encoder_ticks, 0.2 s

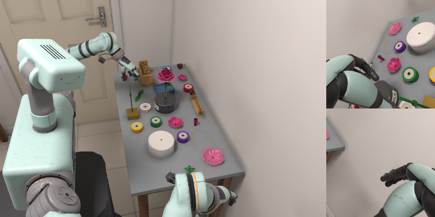R joints 52 82 -8 115 117 -107 62, 479 -313 1103, 0 0 -100, 97 25 0, 81, tips 13 -10 103, 18 89 104, 3 90 105. L joints -19 77 51 123 129 -94 19, 351 412 1032, 0 0 -100, -86 52 0, 30, tips 13 -9 107, 13 -67 92, 5 -36 63. Torso joints 211. Base. Camera 265 -609 1754, 18 72 -67, 97 -23 1
2644,2975,1961,3358,3384,834,2756,81,13,-10,103,18,89,104,3,90,105,1836,2927,2633,3448,3521,976,2264,30,13,-9,107,13,-67,92,5,-36,63,211,0,0,2048

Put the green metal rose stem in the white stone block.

2644,2975,1961,3358,3384,834,2756,81,13,-10,103,18,89,104,3,90,105,1839,2911,2608,3456,3493,992,2252,30,13,-6,94,14,-60,92,5,-36,62,211,0,0,2048
